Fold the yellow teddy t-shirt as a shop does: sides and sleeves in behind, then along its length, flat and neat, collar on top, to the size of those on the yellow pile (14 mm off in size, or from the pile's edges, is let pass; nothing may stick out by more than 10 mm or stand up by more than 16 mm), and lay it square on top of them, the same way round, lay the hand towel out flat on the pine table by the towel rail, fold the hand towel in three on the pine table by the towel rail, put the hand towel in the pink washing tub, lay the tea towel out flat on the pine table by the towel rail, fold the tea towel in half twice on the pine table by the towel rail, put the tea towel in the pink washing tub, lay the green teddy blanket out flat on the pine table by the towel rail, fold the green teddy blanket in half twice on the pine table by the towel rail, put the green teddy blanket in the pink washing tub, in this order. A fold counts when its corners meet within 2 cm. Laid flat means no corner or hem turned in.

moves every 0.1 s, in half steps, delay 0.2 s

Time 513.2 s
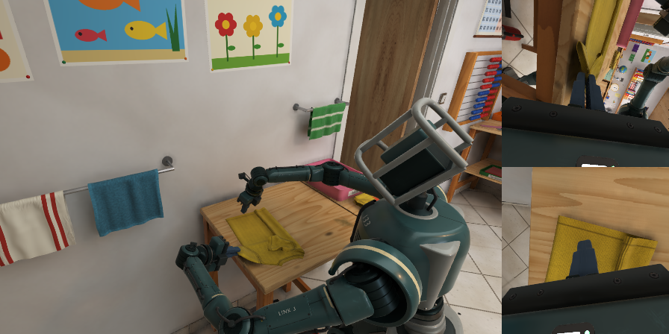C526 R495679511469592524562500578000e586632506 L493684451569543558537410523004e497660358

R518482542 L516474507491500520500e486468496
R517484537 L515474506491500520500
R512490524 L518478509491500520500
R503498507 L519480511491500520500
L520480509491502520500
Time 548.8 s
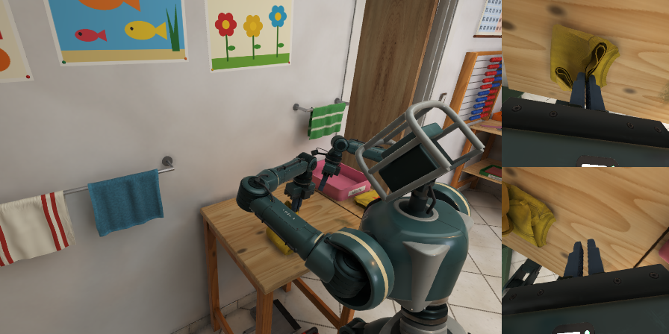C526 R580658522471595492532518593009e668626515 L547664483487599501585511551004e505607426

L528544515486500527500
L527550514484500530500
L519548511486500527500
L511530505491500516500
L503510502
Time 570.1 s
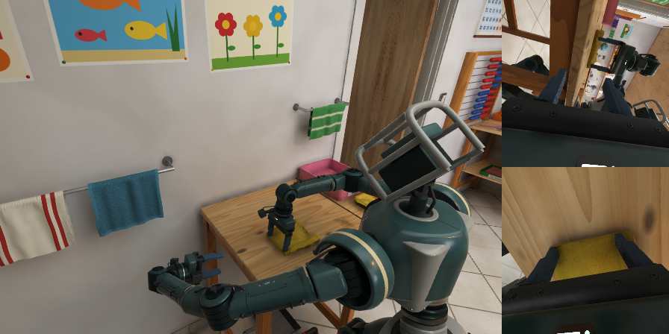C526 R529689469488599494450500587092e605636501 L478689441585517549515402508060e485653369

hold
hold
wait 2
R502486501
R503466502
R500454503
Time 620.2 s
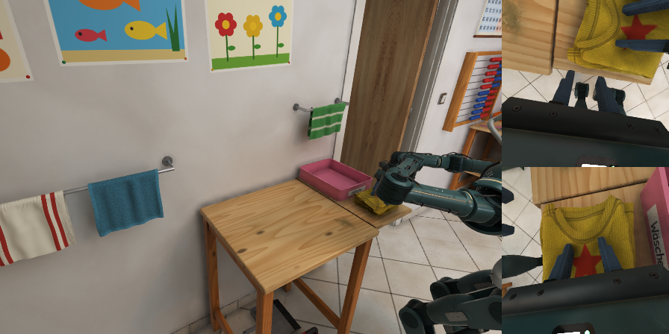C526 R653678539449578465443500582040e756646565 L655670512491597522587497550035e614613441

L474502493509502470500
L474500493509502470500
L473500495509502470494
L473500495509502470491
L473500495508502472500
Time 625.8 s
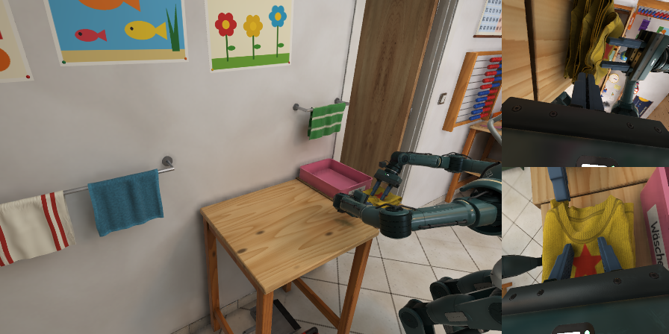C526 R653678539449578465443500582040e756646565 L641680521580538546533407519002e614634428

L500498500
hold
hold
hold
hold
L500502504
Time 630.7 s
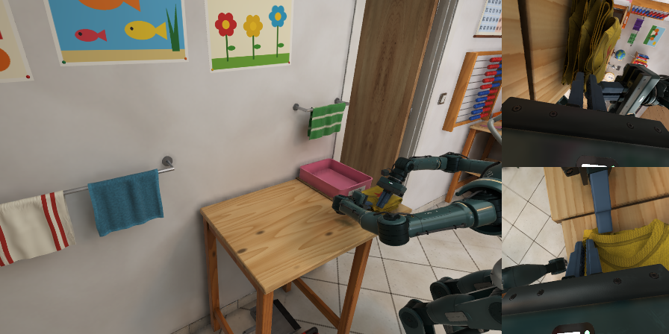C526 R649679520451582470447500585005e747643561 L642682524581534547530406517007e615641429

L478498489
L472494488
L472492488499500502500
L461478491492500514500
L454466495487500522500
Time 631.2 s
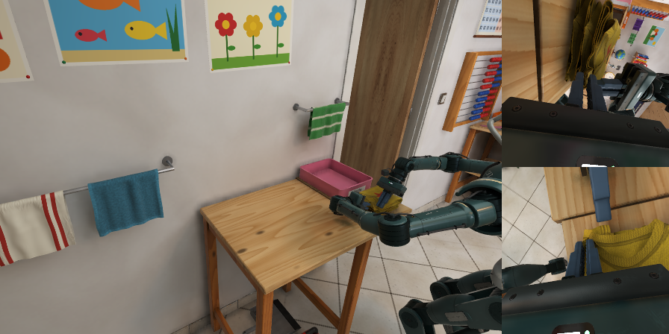C526 R649679520451582470447500585005e747643561 L638681522581534547530406517008e615641428

L468474499490500517500
L487492502496500507500
hold
hold
hold
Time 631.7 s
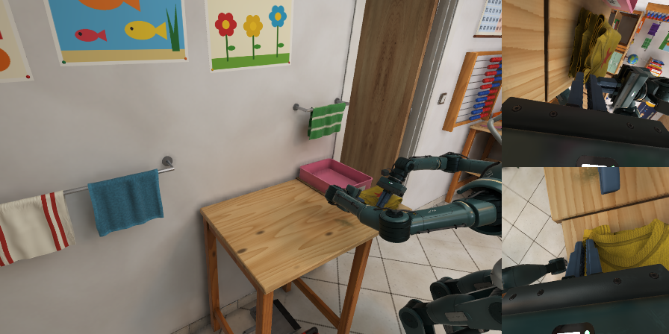C526 R649679520451582470447500585005e747643561 L630676521576547544540412524008e614637428

L500500500
L503500499
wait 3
R502482501
R509460505501502498519
R530452528502504497500
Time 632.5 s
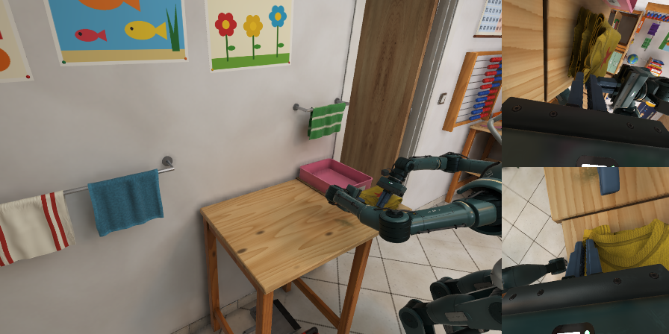C526 R649679520451582470447500585005e747643561 L631676521577547544540412524008e614637428

R554456554503508495536
R566460568502510492500
R569460567502508492536e564472534
R569462567504508493500e566472530
R565464563504508493500e558476523
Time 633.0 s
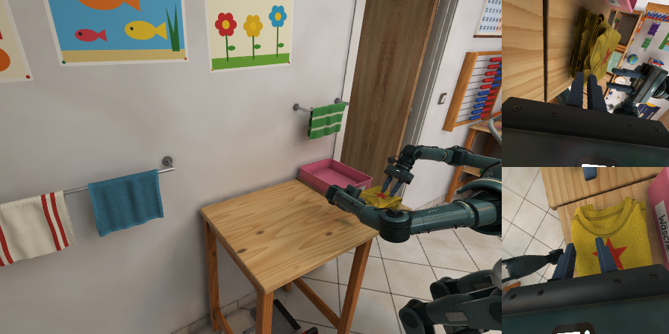C526 R661667532453584474452500588037e755637567 L631676521577547544540412524008e614637428

R540480538e538482514
R513492513e510492503
hold
hold
R497510510506498487524
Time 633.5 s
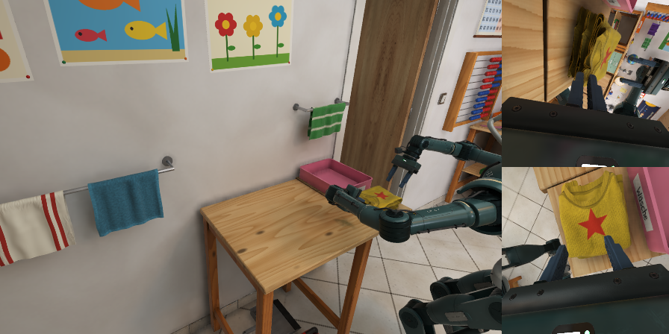C526 R672661542455586478456500590060e767632572 L631676521577547544540412524008e614637428

R496518519513496475540
R495518520515496472540
R495520520515496472533
R496532514514496476500
R494546506510498483500
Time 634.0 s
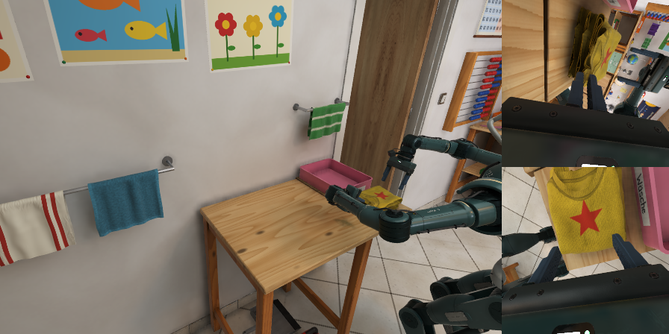C526 R671665545471594484454500589088e760629570 L631676521577547544540412524008e614637428

R496550502505500491500
R499546502
R500542500
R500538500
R500524500
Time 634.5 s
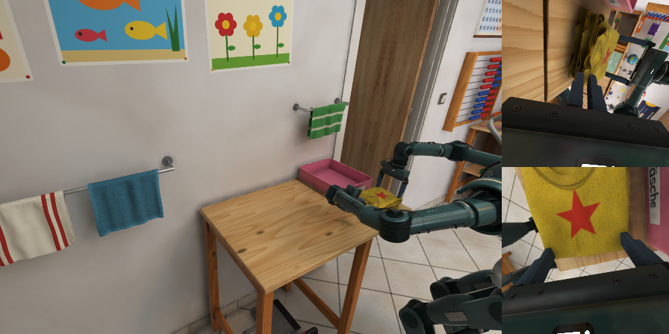C526 R670676547481598490453500588108e753630567 L631676521577547544540412524008e614637428

hold
hold
hold
R500470500e497476501
R495440497
R470450484498500503500
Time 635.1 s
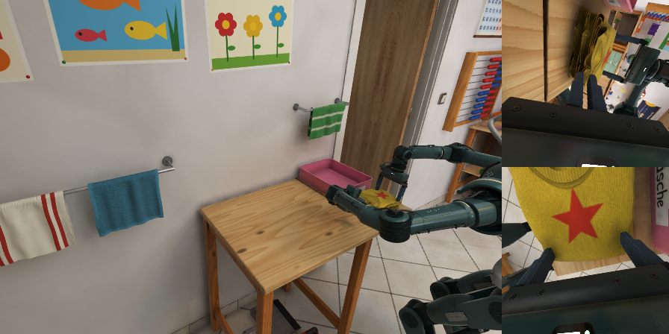C526 R670680547481598490453500588108e754633567 L631676521577547544540412524008e614637428

R449484472497500505500
R461516479
R486532492499500502500
R500540500
R500540500
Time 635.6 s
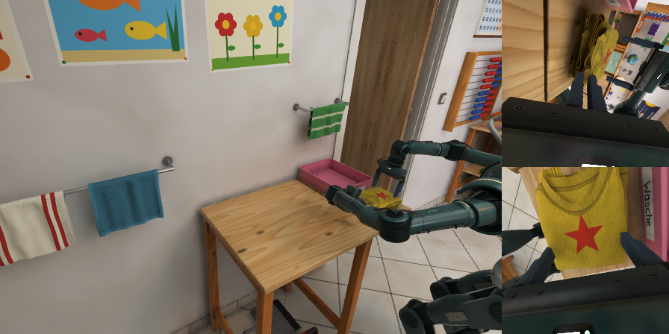C526 R662673543479597489453500588108e747629563 L631676521577547544540412524008e614637428

R500526500
hold
hold
hold
R500470500
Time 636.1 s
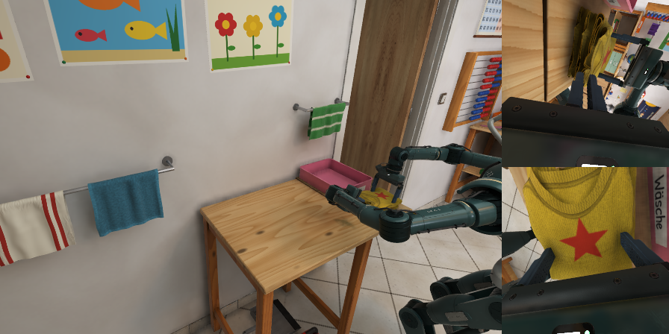C526 R662680543479597489453500588108e748633563 L631676521576547544540412524008e614637428

R494440499499500502500
R470450484494500510500e490480494
R451484473490500517500e481498489
R461516479493500515500e491518492
R486532492e497520498
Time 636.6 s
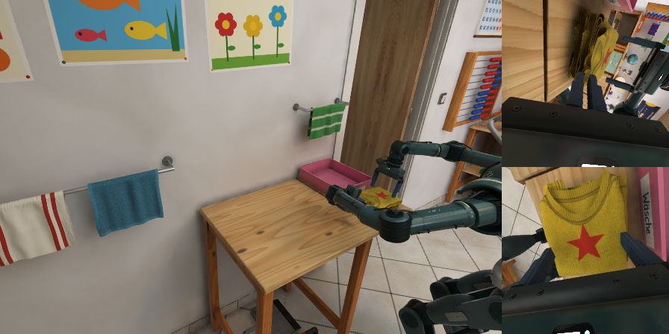C526 R658671541474595486453500588108e746629563 L631676521577547544540412524008e614637428

R498540499
R502540501
R500524500
hold
hold
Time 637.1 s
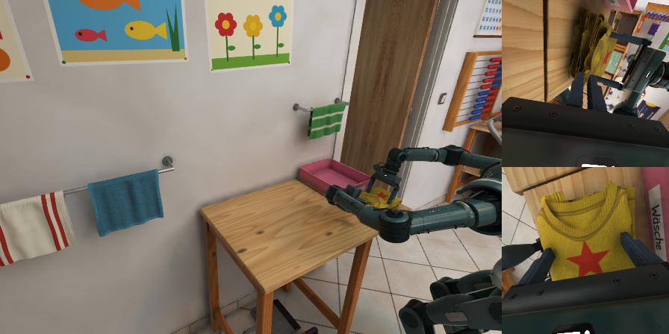C526 R655679539469594484453500588108e745634562 L631676521577547544540412524008e614637428

hold
R502464501499500502500
R501428503497500505500
R500440500
R499478497
R498498499
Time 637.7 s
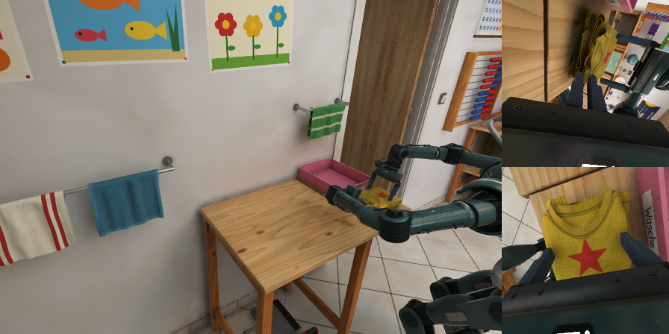C526 R655672539467593483453500588108e746632562 L631676521577547544540412524008e614637428

hold
R497500498499500502500
R473508486495500509500
R453516477491500515500
R464528483
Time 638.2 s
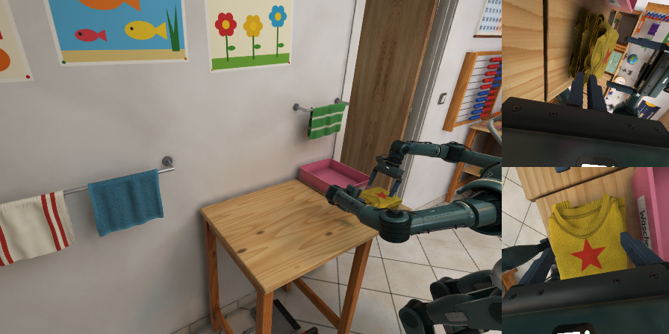C526 R655669539467593482453500588108e746631562 L631676521577547544540412524008e614637428

R486536492
R498542499499500502500
R502542501
R502526501e503504502
Re503496502
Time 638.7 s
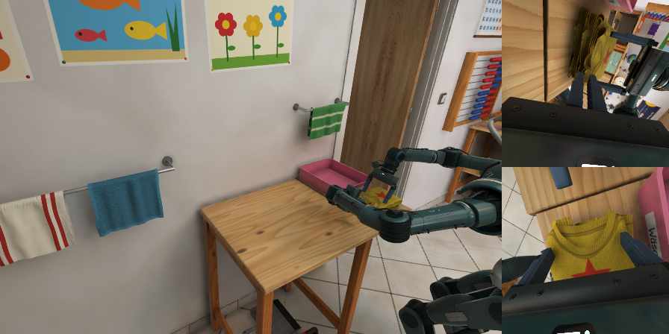C526 R648677535460589478453500588108e743637560 L631676521577547544540412524008e614637428

hold
hold
hold
R502472501501500498500
R498442499500500500500
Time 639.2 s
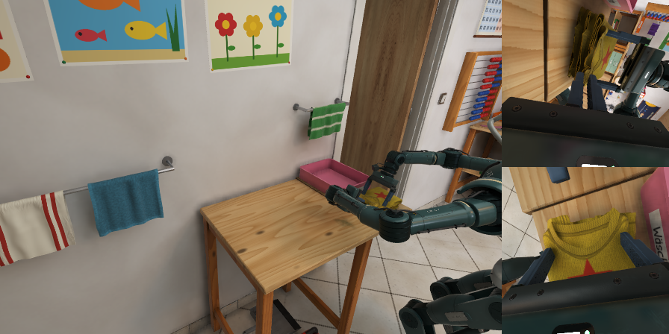C526 R648679535459589478453500588108e744638560 L631676521576547544540412524008e614637428

R479448488494500510500
R463482480490500517500
R470516484492500514500
R488534493
R498542499
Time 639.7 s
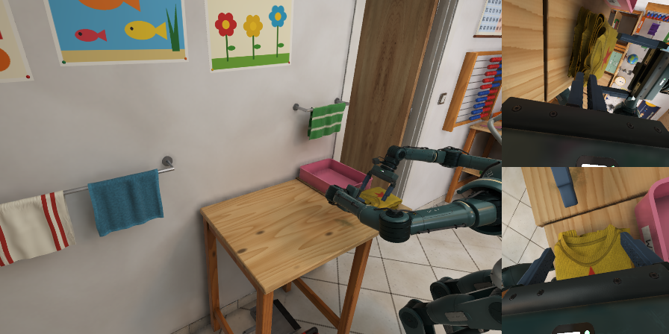C526 R643671533453584474453500588108e743636560 L631676521577547544540412524008e614637428

R502540501
R500526500
hold
hold
hold
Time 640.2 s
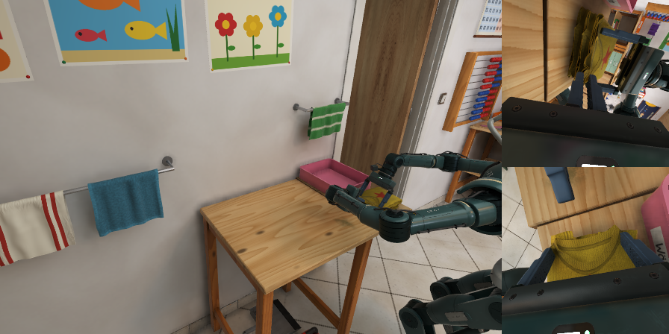C526 R642679532451583474453500588108e743642559 L631676521576547544540412524008e614637428

R502470501
R503440502500500496490e495458504
R516448508505500491490
R530482516509500485460
R522514513506500487460
R509534505501500494460
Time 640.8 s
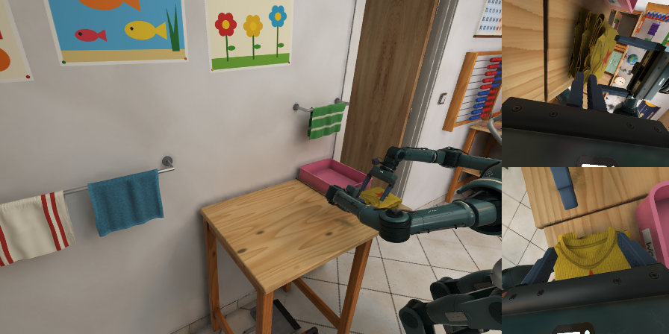C526 R645671534455586476453499588098e743634560 L631676521577547544540412524008e614637428

R503544499500500500460
R500540500500500500461
R500524500500500500500
hold
hold
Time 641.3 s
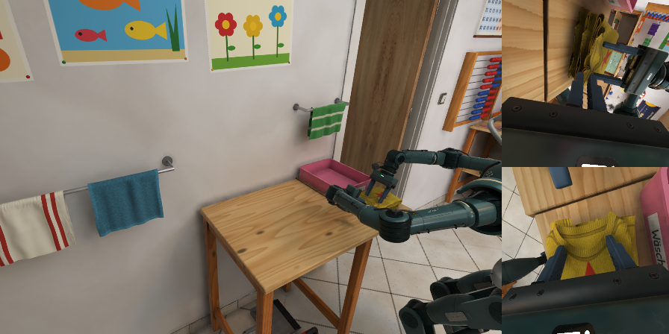C526 R647679535459588478453500588060e743638560 L631676521577547544540412524008e614637428

hold
hold
hold
R500468500
R505438503501500498500
R526450515506500490500
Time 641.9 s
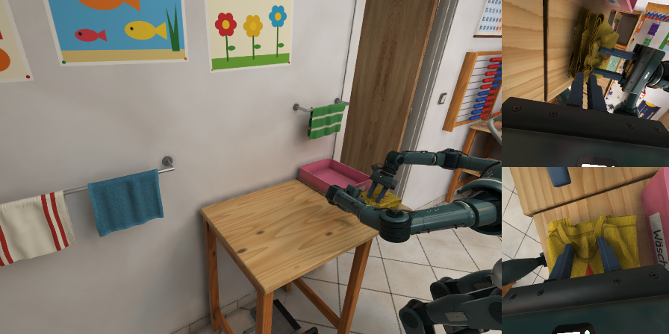C526 R647679535458588478453500588040e744639560 L631676521577547544540412524008e614637428

R549482527510500480500
R561498534513500475500e521470515
R559504531512500477500e518476513
R537518520507500485500e514494508
R513534506
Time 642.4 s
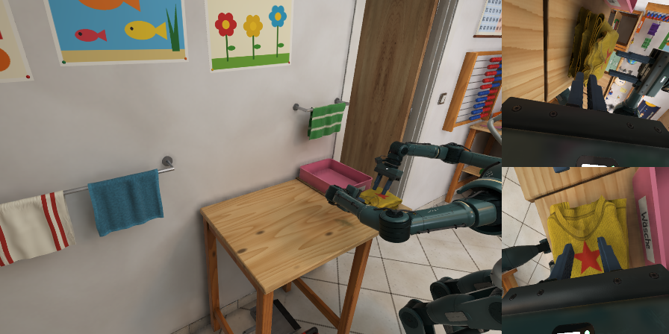C526 R656671539469594484453500588039e746631562 L631676521577547544540412524008e614637428

R502542501501500498500
R500540500
R500524500
R500510500
hold
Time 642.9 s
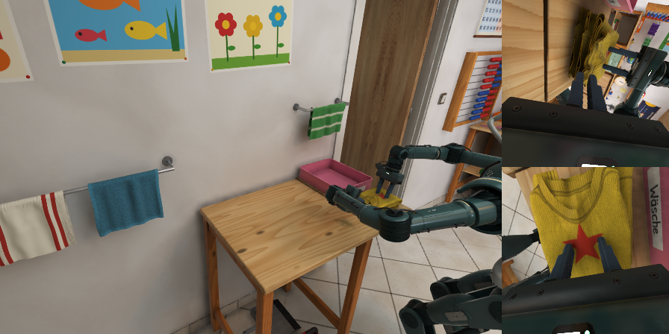C526 R660679542476596487453500588039e748633563 L631676521577547544540412524008e614637428

hold
R500470500
R507440504501500498495
R539452521506500490500
R571484538509500482500
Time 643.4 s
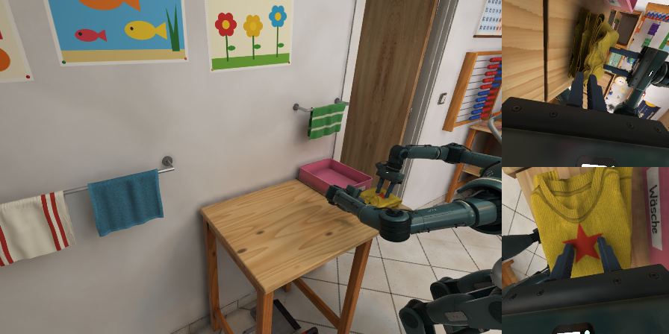C526 R661675542476596487453500588039e748632563 L631676521577547544540412524008e614637428

R556516531507500485500e529492518
R521534512
R501542498
R498540499
R501526498
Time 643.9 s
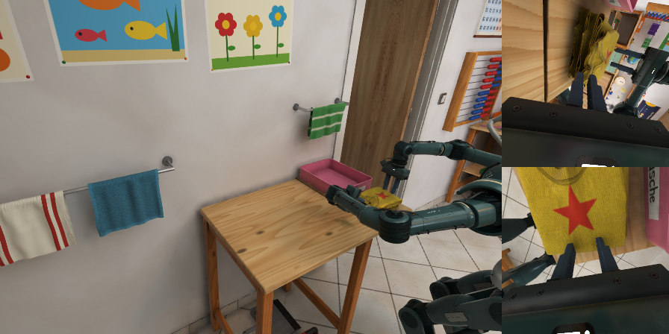C526 R671676548485598492453500588034e753629567 L631676521577547544540412524008e614638428

R500510500
hold
hold
hold
R500468500
R501436498499500502509
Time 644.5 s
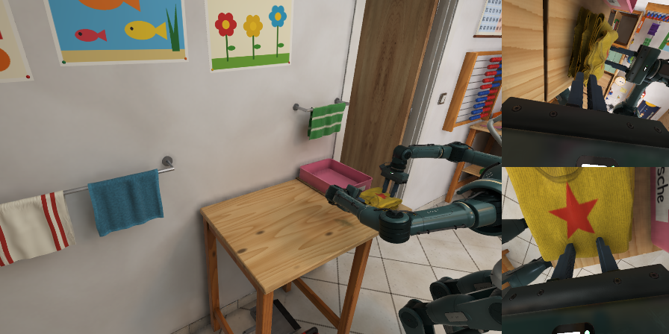C526 R671680548485598492453500588034e753631566 L631676521576547544540412524008e614638428

R500436493494502513500
R502458485489504522512
R503470483485504526500
R501472482483504527508e545512518
R501472482485504528500
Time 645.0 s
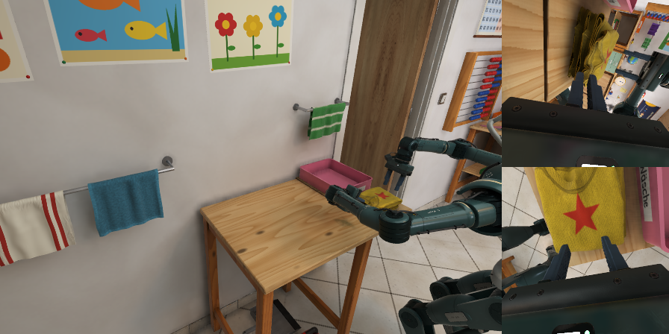C526 R671667545471595486454500589052e759629569 L631676521577547544540412524008e614638428

R501472482487502525500
R500484488491502515500
R499494497
hold
hold
